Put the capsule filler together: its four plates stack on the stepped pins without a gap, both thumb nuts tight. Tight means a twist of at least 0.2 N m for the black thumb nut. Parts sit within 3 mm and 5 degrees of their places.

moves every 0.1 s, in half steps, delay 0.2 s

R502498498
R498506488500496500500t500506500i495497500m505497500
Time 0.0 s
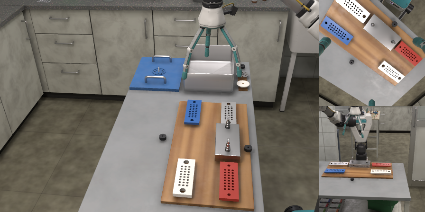C534 R534643519500600500500500400175t500404700i583548700m417548700e583586595

R494520475500488500500t500512500i490494500m510494500
R483540452500476500500t500512500i490494500m510494500
R474562432500460500500t500511500i491495500m509495500
R467578414500446500500t500511500i490495500m510495500e445544439
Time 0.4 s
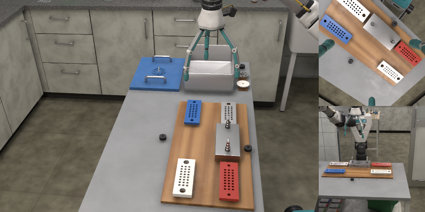C534 R534645517500600500504500400160t500414700i575543700m425543700e582587594

R463588405500434500500t500511500i491495500m509495500e441552429
R463588403500428502500t500511500i491495500m509495500e442556425
R463588405500424502500t500511500i491494500m509494500e446560424
R463586407498422502500t500511500i491494500m509494500e450562424
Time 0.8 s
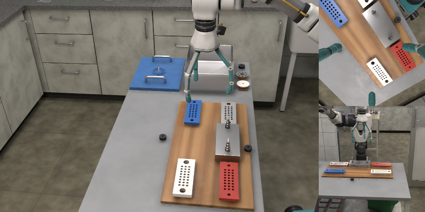C534 R528657504501600500532500405131t500429700i563536700m437536700e574592585

R466584409498422500500t500500499i499500500m501500500
R466586409498422500500t500509500i488493500m512493500
R466590411500422502500t500503500i498499500m502499500
R467598414500422502500t500503500i497498499m503498499
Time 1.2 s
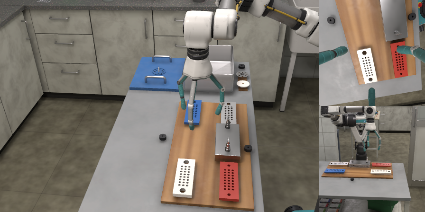C534 R522671490501600500568500427113t500438699i555532700m445532700e566602572

R470610422500424502500e475574425
R476616435498432502500
R483616452498442502500
R491600469498456502500
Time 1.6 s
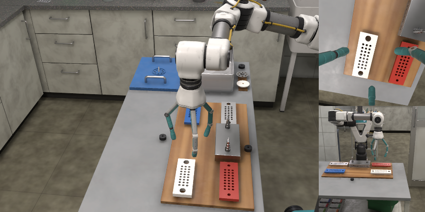C534 R516687477501600501592500462102t500442699i550529699m450529699e560613559

R495580483
R499552492500486502500
R501528496
hold
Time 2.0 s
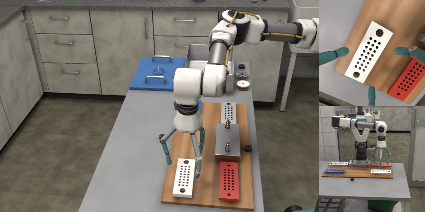C534 R514702472500600500599500484102t500442699i550529699m450529699e558624553

hold
hold
hold
hold
hold
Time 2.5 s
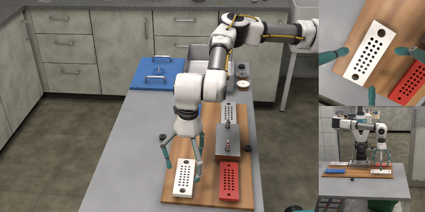C534 R514705472500600500599500485102t500442699i550529699m450529699e558626553

R504496497
hold
hold
R504496497
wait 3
R502520500t500504500i496498500m504498500e497510496
R502542500t500505500i495497500m505497500e498518498
R502554500t500505500i495497500m505497500
R502550498t500505500i495497500m505497500
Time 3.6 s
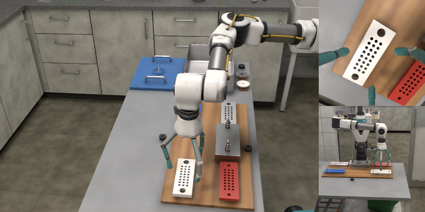C534 R514706472500600501599500485097t500445699i548527699m452527699e558626553

R502536498498500500500t500505500i495497500m505497500
R502524498t500505500i496498500m504497500
Rt500505500i496498500m504498500
R502504500500500500500t500505500i496498500m504498500
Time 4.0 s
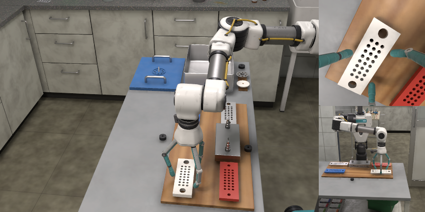C534 R514714472500600500599500485083t500451699i541524699m459524699e557629553

Rt500500501i496498500m504498500
Rt500499500i496497500m500500501
Ri496497500
Ri496497500m499500500
Ri500499500
Rt500507499i494496499m508495498
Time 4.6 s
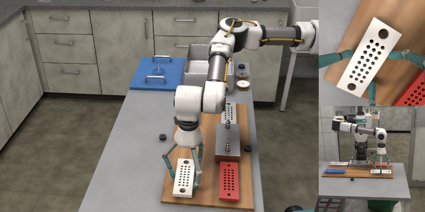C534 R514715472500600500599500485076t500452700i535521699m461523700e557630553

Rt500513498i487492497m515491497
Rt500517498i481488496m519489497
R502496498t500517498i486488497m513489498
R502484498t500521497i489486497m510487498
R502466498t500519498i491485498m506487498
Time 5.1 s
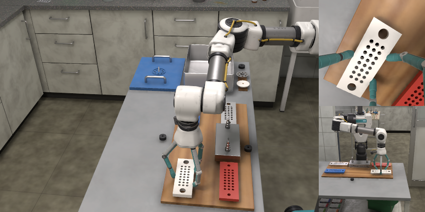C534 R514715472500600500599500485064t500454699i528520698m471520698e557631553

R502434498i492485498m506486498
R504406499i493484497e506454501
R511392506e508446509
R521394517t500520497i494484497m505487498e510442521
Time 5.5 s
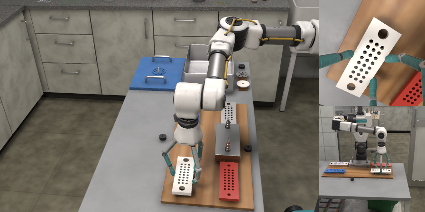C534 R514711472500600500599500485062t500454699i526519699m472519698e557629553

R533418529
R539446536i495484497m504486498
R533472529
Ri496484497m503487498
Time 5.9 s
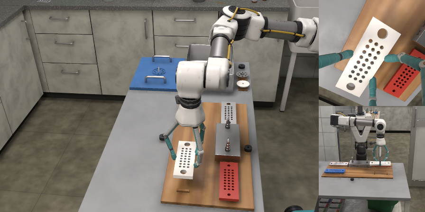C534 R516695474500600500599500485062t500453699i526518699m472518699e559620556

hold
R504496499i496484497m502486498
hold
hold
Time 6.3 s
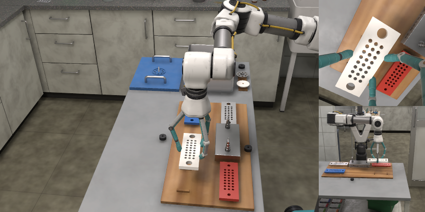C534 R520692478500600500599500485062t500452699i527517699m472518699e559618562

R519498517
R541498537
R564498562
R581496577e518490600
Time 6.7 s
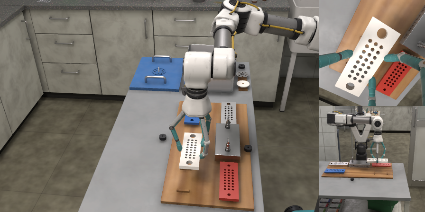C534 R521692479500600500599500485062t500452699i526517698m472517699e559618562

R591498588e525484609
R598498592
R600498592
R597498590
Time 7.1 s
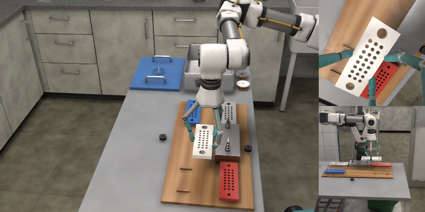C534 R533692491499600499599501485062t500452699i526517698m472517699e562616577

R590500584
R578500574
R563498558
R546498541e524498544
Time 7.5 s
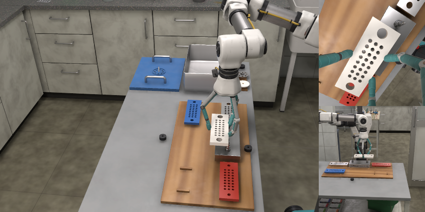C534 R548692505499600499599501485062t500452699i526517698m472517699e568615594

R528498523e517494527
Re508496513
hold
hold
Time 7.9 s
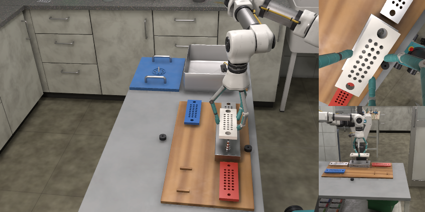C534 R555693512500600500599500485062t500452699i526517698m472517699e572614602

R504498499
hold
hold
R504506497
R504516497
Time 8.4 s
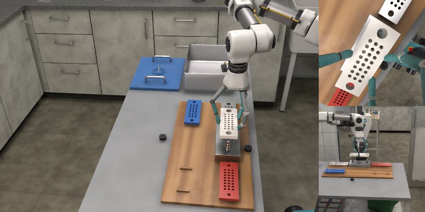C534 R555693513500600500599500485062t500452699i526517698m472517699e572614602

R504532497
R502542500
R502550500
R502552500
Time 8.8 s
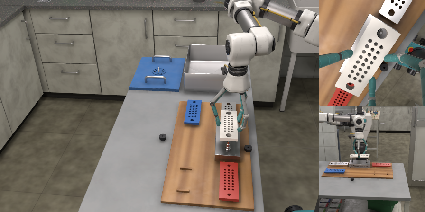C534 R555696513500600500599500485062t500452699i526517698m472517699e572615602

R502550498
R504544497
R504534497
R502524498
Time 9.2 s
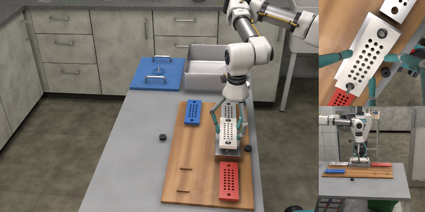C534 R555704513500600500599500485062t500452699i526517698m472517699e571620603

hold
hold
hold
hold
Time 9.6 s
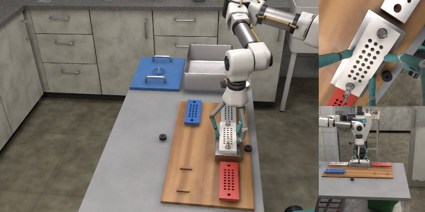C534 R555708513500600500599500485062t500452699i526517698m472517699e570623602

Rt500511499i498493499m501494499
Rt500499500i500500501m500500501
R502496500i501500500m499500500
R502492500t500499500i502500500m498500500
R502478500t500499500i503500500m497501500e505486505
R502458498t500498500i503501500m497501500e509470503
R502432498t500492500i513506500m488506500
R502414502t500487500i520510500m482510500
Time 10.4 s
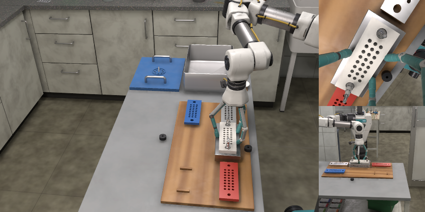C534 R555708513500600500599500485067t500449699i528519699m470518699e570623603

R508420521t500491500
R511436549t500498500m492504500
R515460585t500502500i503501500
R520478612t500504500
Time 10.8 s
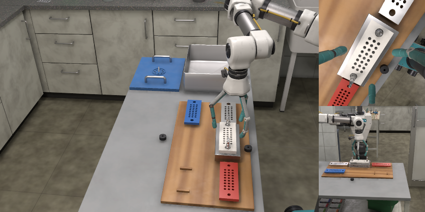C534 R555696514500600500599500485102t500437699i547527699m453528699e572616604

R523490632t500504500e592518618
R527498639e604522618
R527510641
R526524636
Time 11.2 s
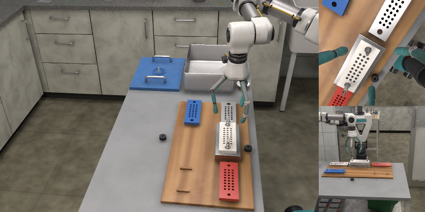C534 R558692529500600499599500485102t500441699i550528699m451528699e582616618

R522548612
R517566584
R511568551
R507558527
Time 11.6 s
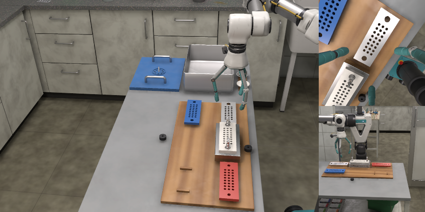C534 R561695551500600499599500485102t500442699i550528699m451528699e599623635

R506536509
hold
hold
hold
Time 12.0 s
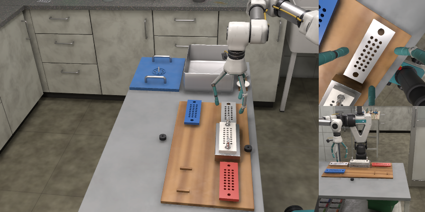C534 R563705558500600500599500485102t500442699i550528699m451528699e605629639

R502500500
hold
R502502498t500503500i497498500m503498500
R500520498t500505500i495497500m505497500
R500540498t500505500e500516500
